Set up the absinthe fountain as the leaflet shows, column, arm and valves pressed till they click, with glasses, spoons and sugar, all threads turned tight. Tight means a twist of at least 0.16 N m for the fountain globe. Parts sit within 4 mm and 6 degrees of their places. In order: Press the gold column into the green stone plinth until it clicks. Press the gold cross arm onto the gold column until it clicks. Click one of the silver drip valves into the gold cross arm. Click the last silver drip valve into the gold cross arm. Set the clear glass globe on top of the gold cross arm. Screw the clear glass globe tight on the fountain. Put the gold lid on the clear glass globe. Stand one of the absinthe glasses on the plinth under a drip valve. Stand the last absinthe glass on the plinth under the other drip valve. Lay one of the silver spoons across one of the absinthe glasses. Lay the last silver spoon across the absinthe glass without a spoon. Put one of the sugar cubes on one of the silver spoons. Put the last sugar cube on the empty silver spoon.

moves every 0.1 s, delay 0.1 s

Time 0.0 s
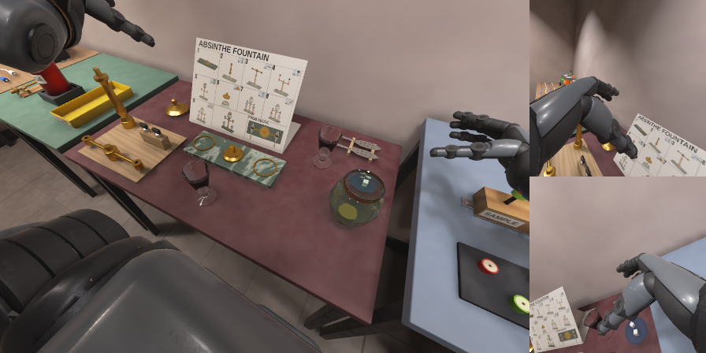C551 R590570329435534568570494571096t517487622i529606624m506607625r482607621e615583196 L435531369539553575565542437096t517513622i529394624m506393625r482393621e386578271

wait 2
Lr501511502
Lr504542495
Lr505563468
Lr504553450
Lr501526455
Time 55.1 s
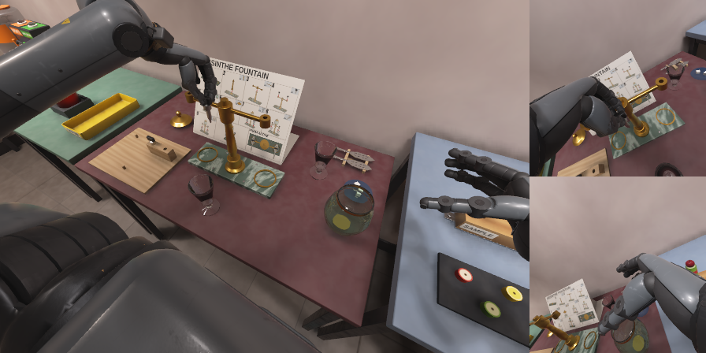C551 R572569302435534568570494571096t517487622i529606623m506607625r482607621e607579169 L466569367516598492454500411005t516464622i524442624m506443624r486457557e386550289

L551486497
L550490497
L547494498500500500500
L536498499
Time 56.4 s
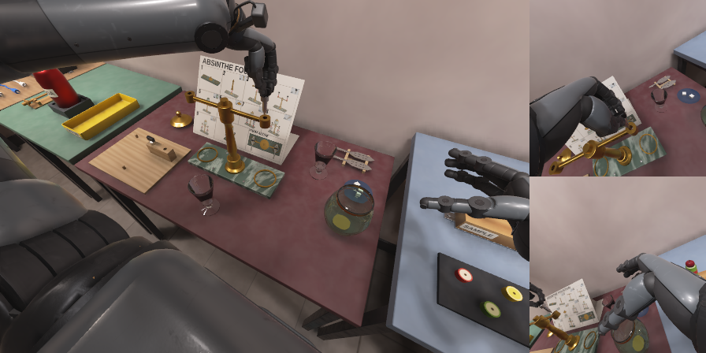C551 R572569302435534568570494571096t517487622i529606623m506607625r482607621e607579169 L500563365516598492453501412005t516464622i524442624m506443624r486457557e400528305

L500506500
L500508500
L500510499
L500511499t511456471i498526486
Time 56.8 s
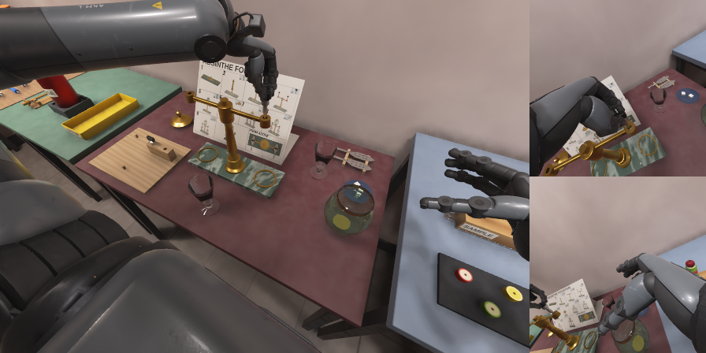C551 R572569302435534568570494571096t517487622i529606623m506607625r482607621e607579169 L500566365517598492452501412005t516464622i524442624m506443624r486457557e400529305

L500511500
L500509500
L500509499500500500500
hold
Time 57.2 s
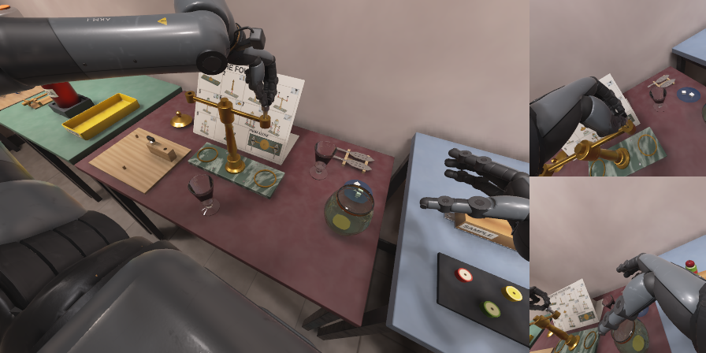C551 R572569302435534568570494571096t517487622i529606623m506607625r482607621e607579169 L501570365517598493452502412005t517464622i525442624m506443624r486457557e399529305

hold
hold
hold
L500507500
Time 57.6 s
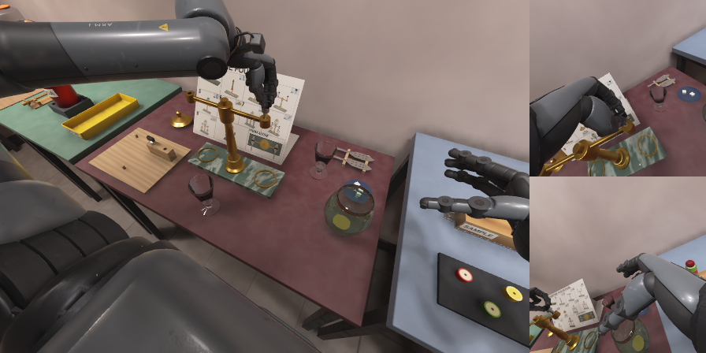C551 R572569302435534568570494571096t517487622i529606623m506607625r482607621e607579169 L500571365517598493452503412005t518464622i525442624m506443624r486457557e399529305

L500512500
L499516499
L499520499t508456472i498527486
L500524500t507455471i498526487m500524485
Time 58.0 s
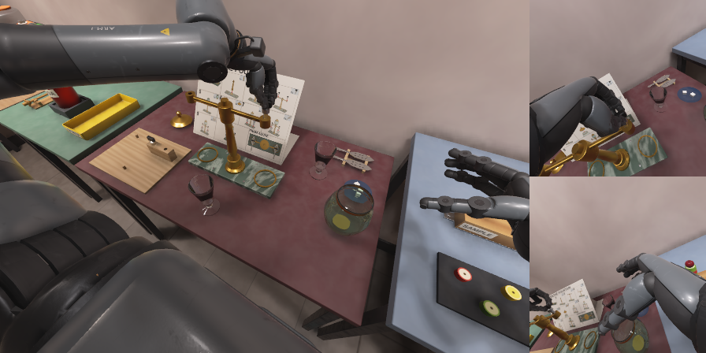C551 R572569302435534568570493571096t517487622i529606623m506607625r482607621e607579170 L501572366518598495452504412005t518464622i525442624m506443624r486457557e399530305

L500528500
L500529500
L500518500
L500518499
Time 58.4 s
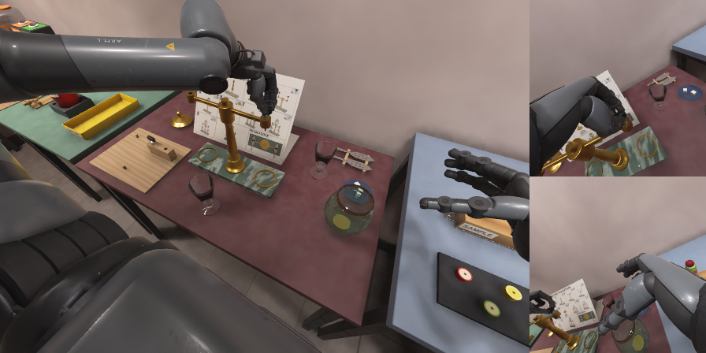C551 R573569302435534568570493571096t517487622i529606623m506607625r482607621e607579170 L501576366518598495452504413005t517464622i525442624m506443624r486457557e399530305

hold
hold
L500513500
L500508500
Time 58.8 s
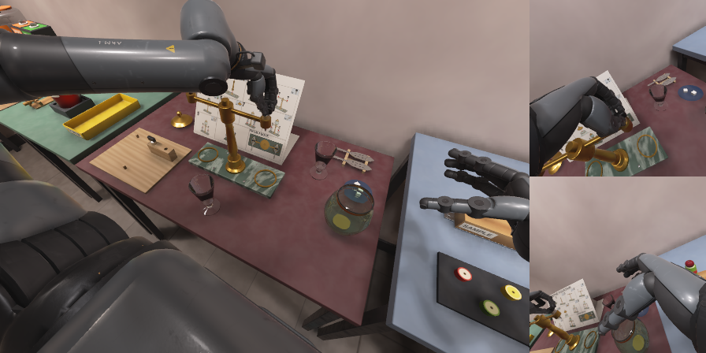C551 R573569302435534568570493571096t517487622i529606623m506607625r482607621e607579170 L501576366518598495452505412005t517464622i525442624m506443624r486457557e399530306

L500503500
L500498500
L500498500
L500498500
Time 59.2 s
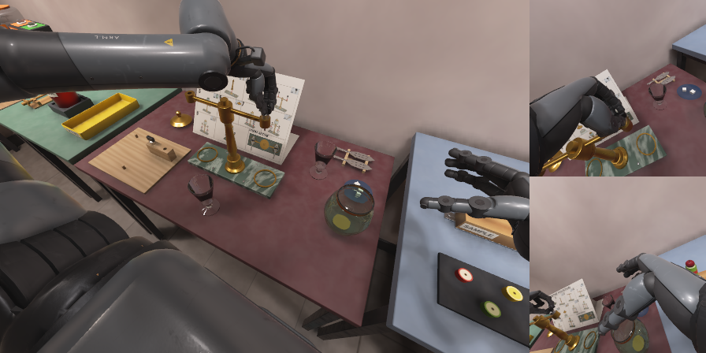C551 R572569302435534568570494571096t517487622i529606623m506607625r482607621e607579169 L500576365517598493452502412005t517464622i525442624m506443624r486457557e399530305

hold
R500500499
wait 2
Lt505464481i498520491m500519489
Lt502487496i499507498m500507497
Lt500501500i500499500m500499500
Lt500501500i500499500
Lt500501499i500498499m500498499
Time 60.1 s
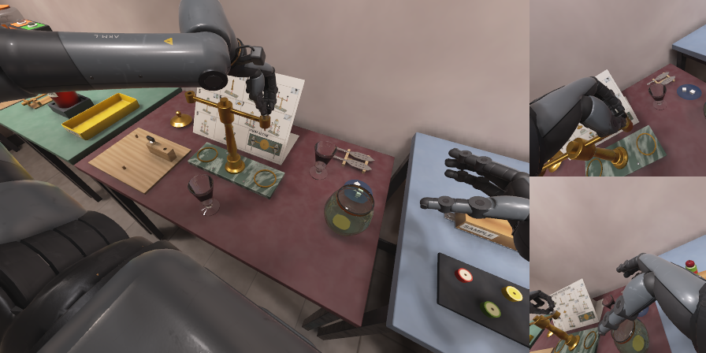C551 R572569302435534568570494571096t517487622i529606623m506607625r482607621e607579169 L500575365517598493452502412009t517466623i525440625m506442625r486457557e399530305

Lt500501499i500498499m500498499
Lt500505500i501495500m500494500r500501502
Lt500508500i501493500m500493500r500501505
L500500500t500506501i500495500r500501505
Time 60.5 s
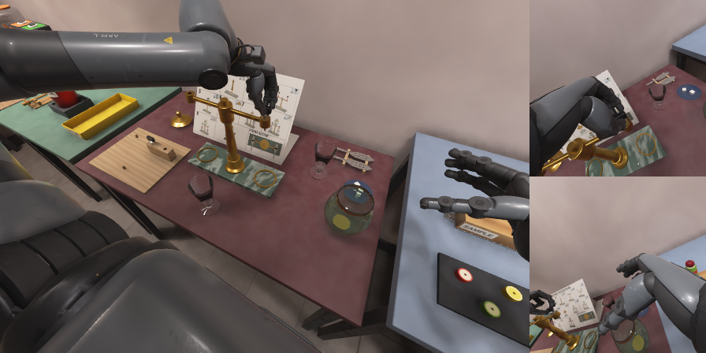C551 R572569302435534568570494571096t517487622i529606623m506607625r482607621e607579169 L500575365517598493452502412016t517469622i525436624m506437624r487458557e399530305

Li500498500m500497500r500501506
L499499500r500501505
L495494502r500501504
L490487504t500501500i500499500m500498500r500500503
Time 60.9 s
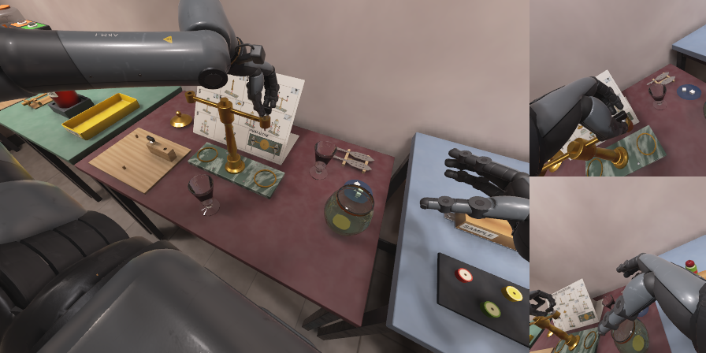C551 R572569302435534568570494571096t517487622i529606623m506607625r482607621e607579169 L500575365517598493452502412025t517474623i525433624m506433624r487460565e399530305

L479482507e491508492
L468481509r500500501
L456488508
L449496507
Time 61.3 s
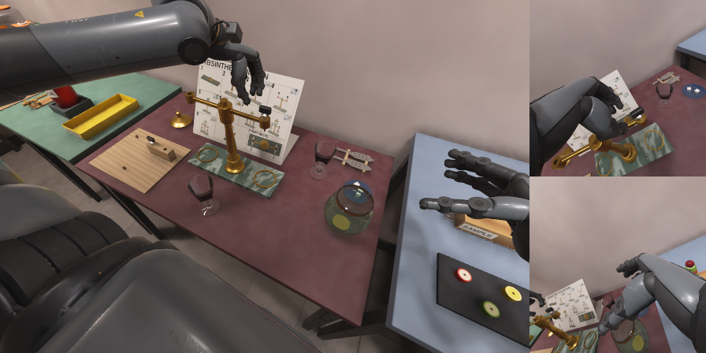C551 R572570302435534568570494571096t517487622i529606623m506607625r482607621e606579169 L489568368517598493452502412027t517475623i525432624m506431624r487460567e395534302

L445502507
L444507507500500501500e485529475
L445511508e488525476
L446514509e491520478
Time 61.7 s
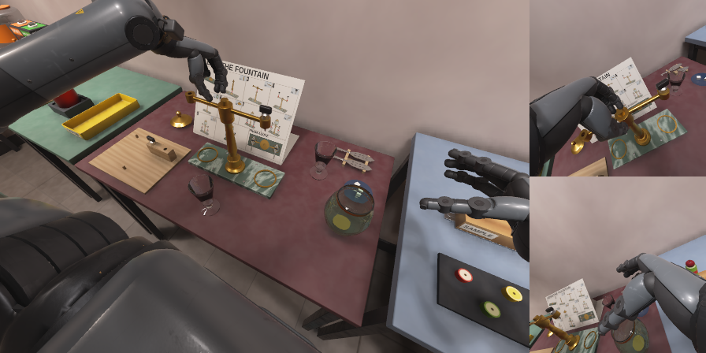C551 R572569302435534568570494571096t517487622i529606623m506607625r482607621e607579169 L466569371517598493452502412027t517475623i525432624m506431624r487460567e387548292

L448516511
L448519512
L450521515
L452523517e499508494
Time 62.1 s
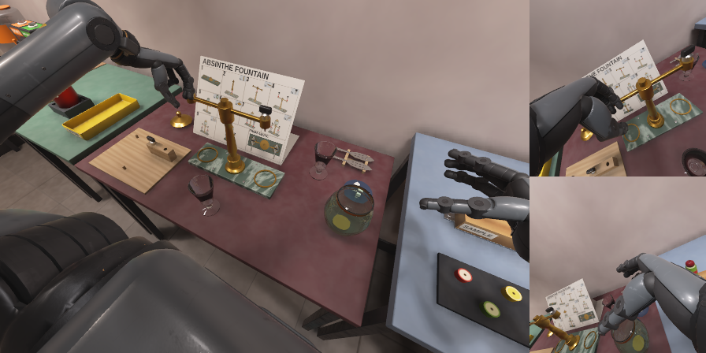C551 R572570302435534568570494571096t517487622i529606623m506607625r482607621e607579169 L443577376517598493452502412027t517475623i525432624m506431624r487460567e384557283

L453525519e500503499
L455527520e501502503
L457528521500499501500e502502507
L458530522e503500511
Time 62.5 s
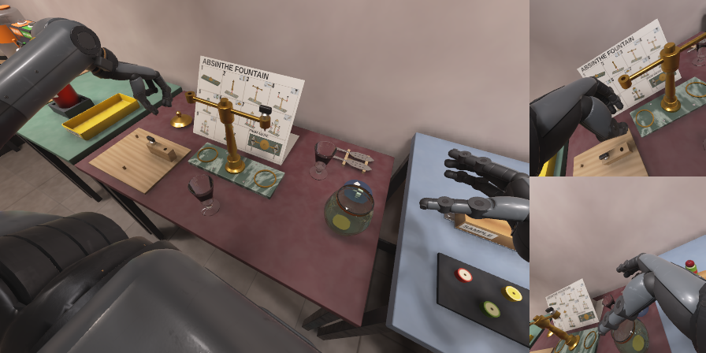C551 R572570302435534568570494571096t517487622i529606623m506607625r482607621e607579169 L423588384517598493452502412027t517475623i525432624m506431624r487460567e384559282

L459531523
L460532523
L461534522500500501500
L462535522
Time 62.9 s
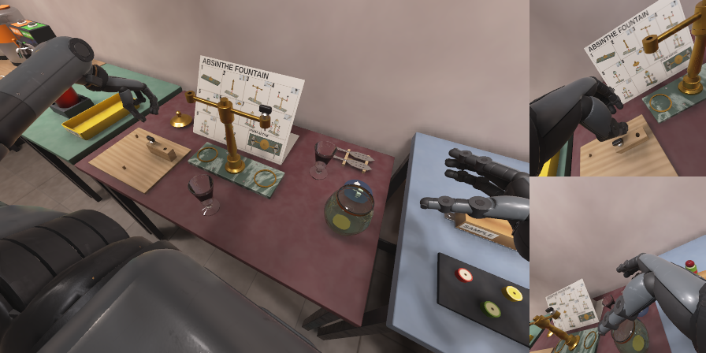C551 R572569302435534568570494571096t517487622i529606623m506607625r482607621e607579169 L405601394516598492452501412027t517475623i525432624m506431624r487460567e386560288

L463534522500499500500
L465532520
L473525515500499501500
L482516509
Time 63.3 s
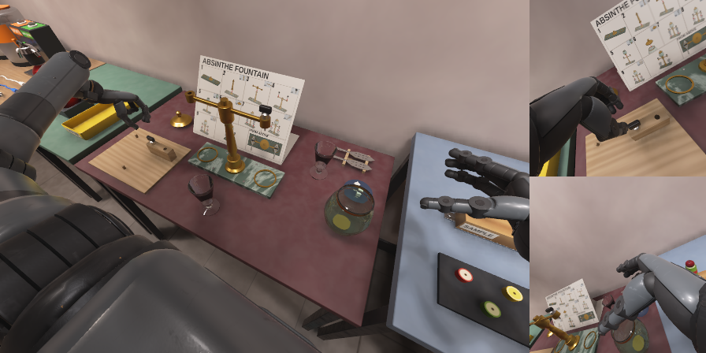C551 R572569302435534568570494571096t517487622i529606623m506607625r482607621e607579169 L390616402517598491453501412027t517475623i525432624m506431624r487460567e393564300

L491507504
hold
L500500500
hold
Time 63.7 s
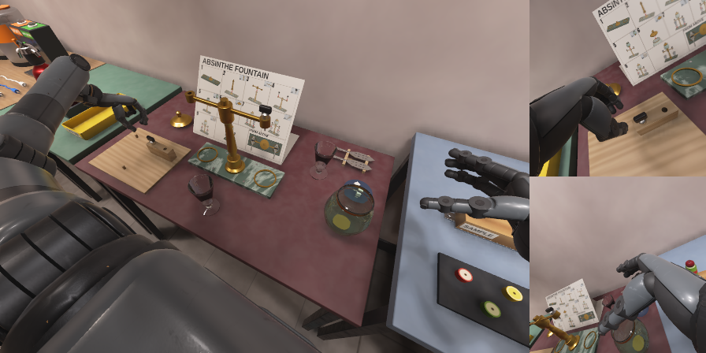C551 R572569302435534568570494571096t517487622i529606623m506607625r482607621e607579169 L387619404516598492453500412027t517475623i525432624m506431624r487460567e396566306

hold
hold
hold
L501499501
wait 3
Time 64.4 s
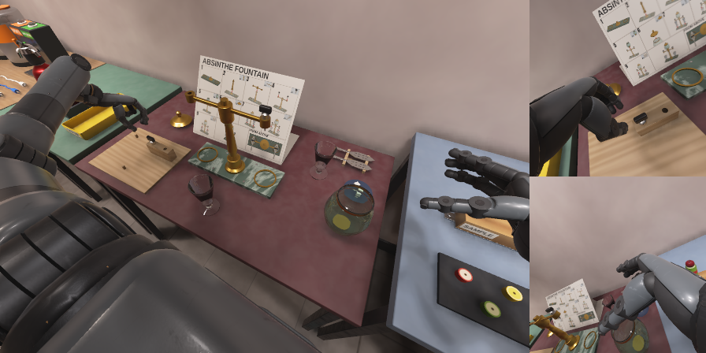C551 R572569302435534568570494571096t517487622i529606623m506607625r482607621e607579169 L387619405516598492453500412027t517475623i525432624m506431624r487460567e396566306

L503505497
L508512495
L513519492
L516522490e492506484
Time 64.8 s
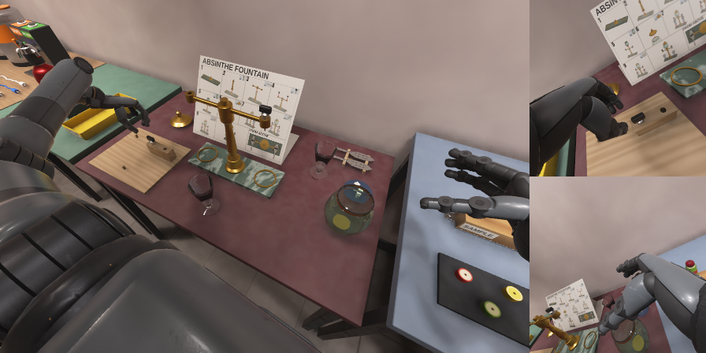C551 R572569302435534568570494571096t517487622i529606623m506607625r482607621e607579169 L389621404516598492453500412027t517475623i525432624m506431624r487460567e395567304

L514519491e493503487
L510514493
L506508497
L502502499
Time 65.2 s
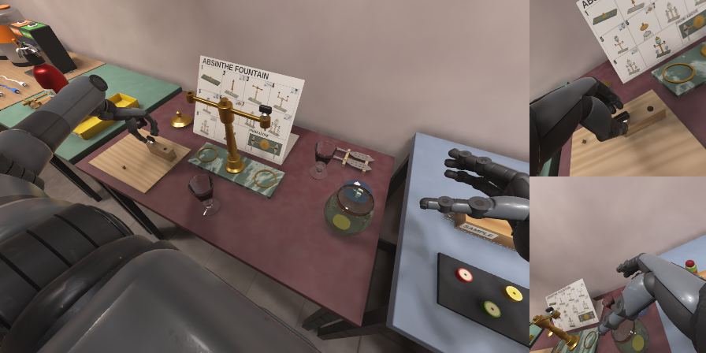C551 R572569302435534568570494571096t517487622i529606623m506607625r482607621e607579169 L394629400516598492453500412027t517475623i525432624m506431624r487460567e393569299

hold
Lt500498500i500502500m500502500
Lt500496500i500504500m500504500
hold
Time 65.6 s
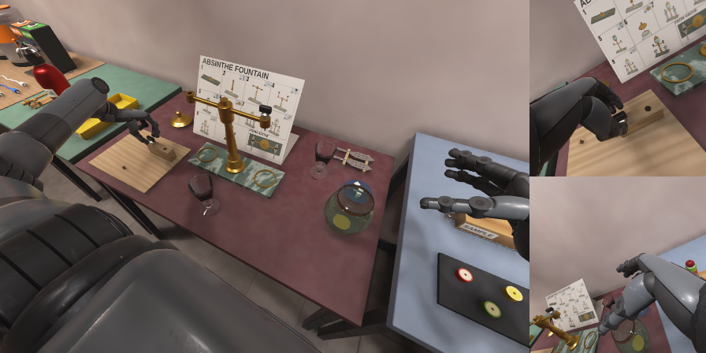C551 R572569302435534568570494571096t517487622i529606623m506607625r482607621e607579169 L395630400516598492453500412025t517474623i525433624m506432624r487460567e393569298

L500500500t500496500i500504500m500504500
Li500504500m500504500
Lt500497500i500504500m500504500
Lt500497500i500504500m500504500
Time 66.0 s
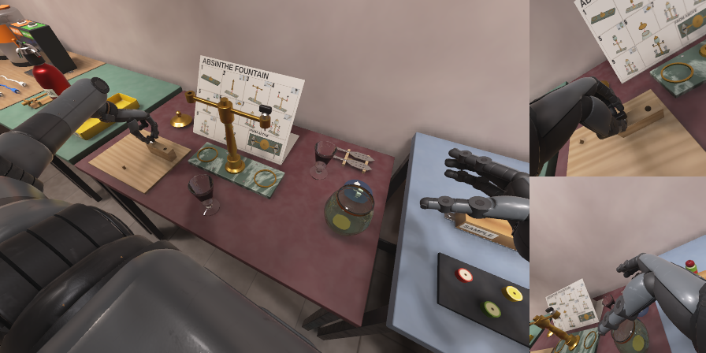C551 R572569302435534568570494571096t517487622i529606623m506607625r482607621e607579169 L395630400516598492453500412016t517470623i525438624m506437624r487460567e393569298

Lt500497500i500504500m500504500
Lt500497500i500504500m500504500
Lt500497500i500505500m500504500
Lt501491497i500504498m500503498r500500499
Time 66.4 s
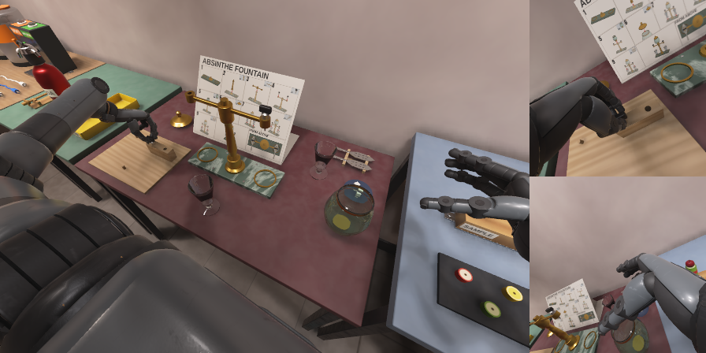C551 R572569302435534568570494571096t517487622i529606623m506607625r482607621e607579169 L395630400516598492453500412010t517468623i525442625m506441624r487460567e393569298

Lt504472488i499513494m500512493r500500497
Lt507456475i498522489m500520488
Lt508454471i498525487m500522487r500500497
Li498526487m500523486r500500497
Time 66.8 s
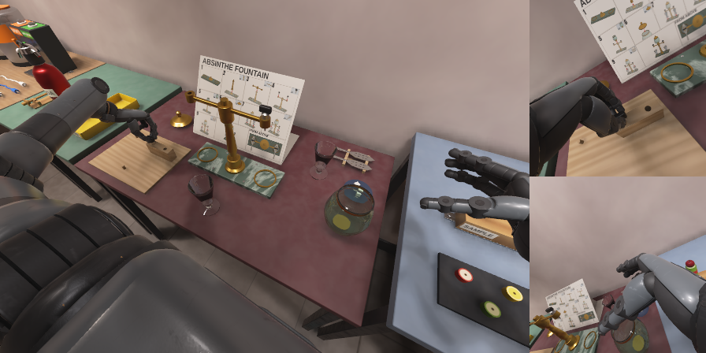C551 R572569302435534568570494571096t517487622i529606623m506607625r482607621e607579169 L395630400516598492453500412005t517464622i524442624m506442624r487460564e393569298

Lr500500497
Lr500500497
Li498527486r500500497
hold
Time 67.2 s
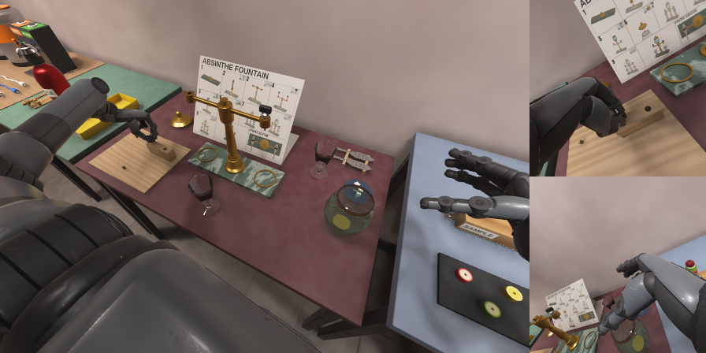C551 R572569302435534568570494571096t517487622i529606623m506607625r482607621e607579169 L395630400516598492453500412005t516464622i524442624m506442624r487460561e393569298

L500498500r500499497
L500493500
L500485500
L500475499r500499499
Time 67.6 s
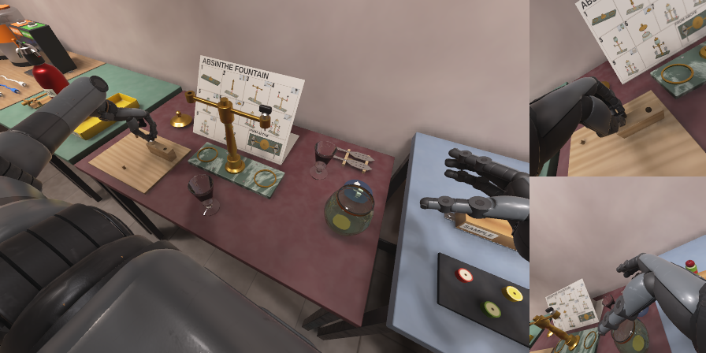C551 R572569302435534568570494571096t517487622i529606623m506607625r482607621e607579169 L395628400516598492453500412005t516464622i524442624m506442624r487459557e392569298

L501466499
L506460499
L512457498
L519455497
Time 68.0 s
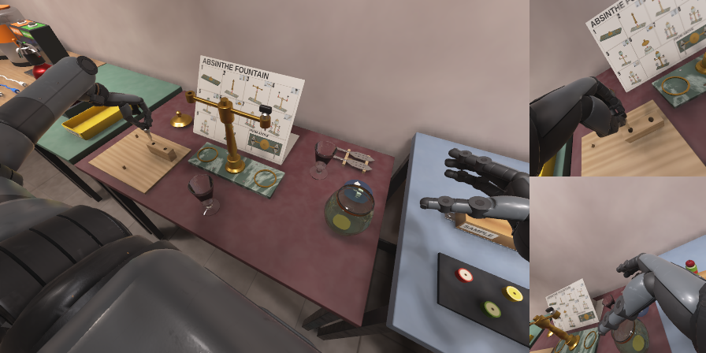C551 R572569302435534568570494571096t517487622i529606623m506607625r482607621e607579169 L396613400516598492453500412005t516464622i524442624m506442624r487458557e390563297

L524456496e495482492
L528457495e496482495
L529458495e497486495
L530458496e499489499
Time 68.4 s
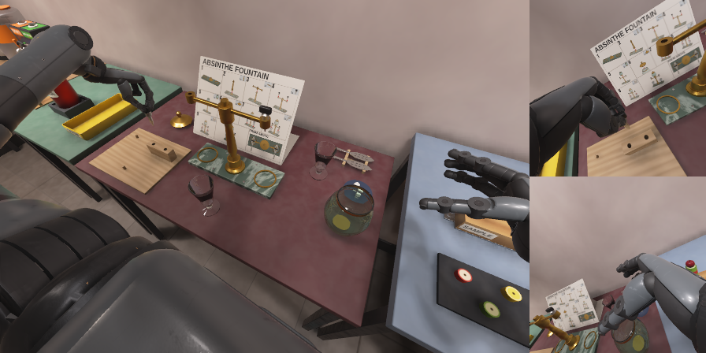C551 R572570302435534568570494571096t517487622i529606623m506607625r482607621e607579169 L407594398516598492453500412005t516464622i524442624m506442624r487458557e388556293

L531458496e501489502
L532458496e502489504
L532461495500501500500e503489506
L534463496e504486507
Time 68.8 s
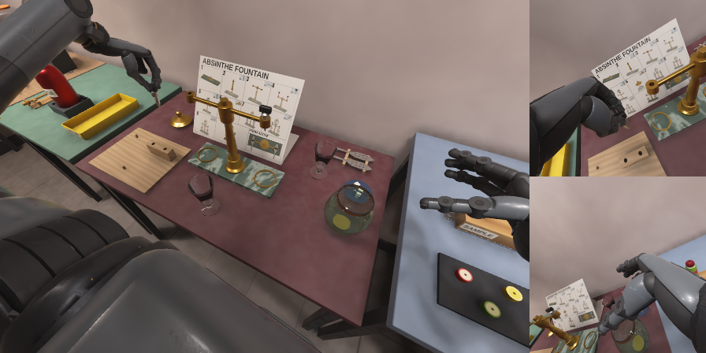C551 R572569302435534568570494571096t517487622i529606623m506607625r482607621e607579169 L420576396516598492453500412005t516464622i524442624m506442624r487458557e388551294

L537467496
L542474497
L542484497
L533493498500501499500
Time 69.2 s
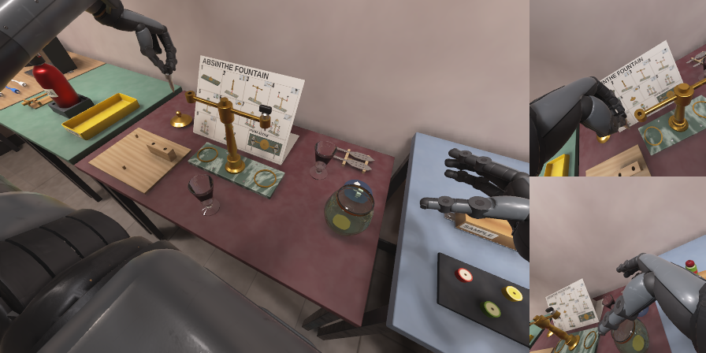C551 R572569302435534568570494571096t517487622i529606623m506607625r482607621e607579169 L437564395515598492453500412005t516464622i524442624m506442624r487458557e390545297

L521499499
L510501499
L503501500500500500500
L500500500
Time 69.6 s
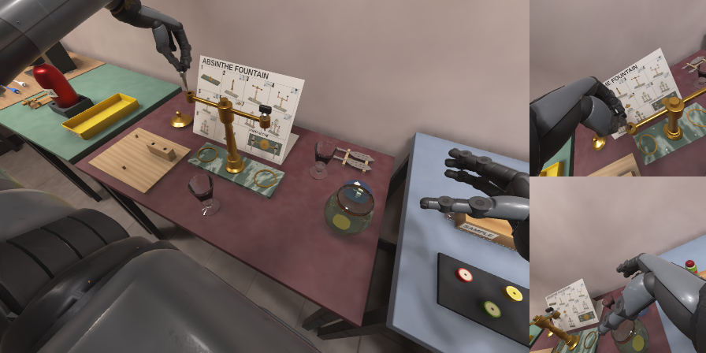C551 R572569302435534568570494571096t517487622i529606623m506607625r482607621e607579169 L445563394516598492452500412005t516464622i524442624m506442624r487458557e391543299

hold
hold
L500501500501500499500
L500503500501501498500
L500504500502501497500
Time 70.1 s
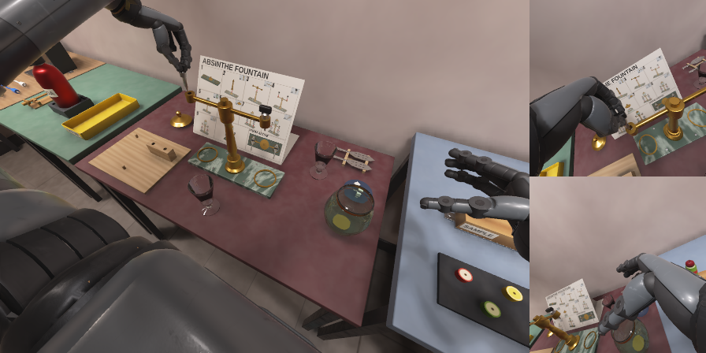C551 R572569302435534568570494571096t517487622i529606623m506607625r482607621e607579169 L445563394516598492452501412005t516464622i524442624m506442624r487458557e391543299

L500503500
L500503500501500499500
L500505500
L500508499
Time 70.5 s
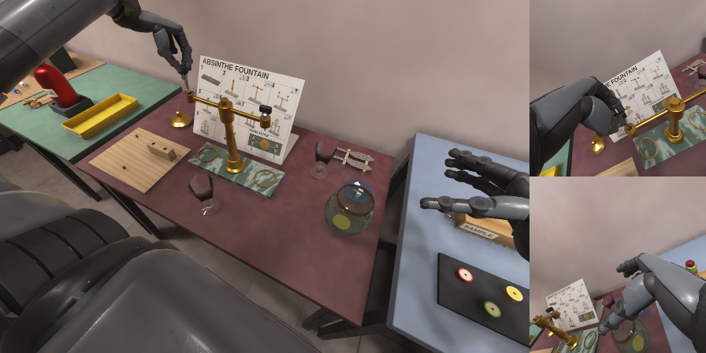C551 R572569302435534568570494571096t517487622i529606623m506607625r482607621e607579169 L445565394519598494451504413005t516464622i524442624m506442624r487458557e391545298

L500510499
L500512500e498500496
L500512500
L500508500
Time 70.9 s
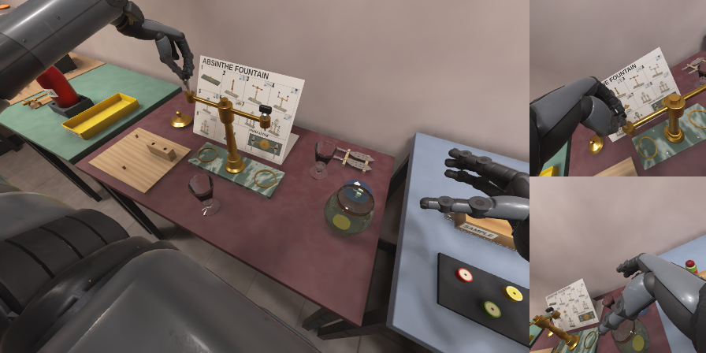C551 R572569302435534568570494571096t517487622i529606623m506607625r482607621e607579169 L445569394519598494451504413005t516464622i524442624m506442624r487458557e390546297

L499508500
hold
hold
hold
